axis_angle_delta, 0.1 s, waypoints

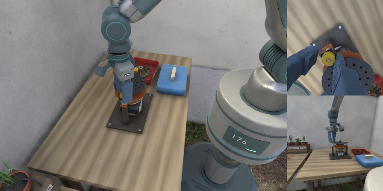R 334 -444 168, -3 -4 -100, -52 -85 5, 34. Base. Camera 711 -124 620, -61 -38 -69, -52 85 0

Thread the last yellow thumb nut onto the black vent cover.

position: 0.4 -0.3 0.0; rotation: 0.00 0.00 1.00 19.6
base: 0.0 0.0 0.0
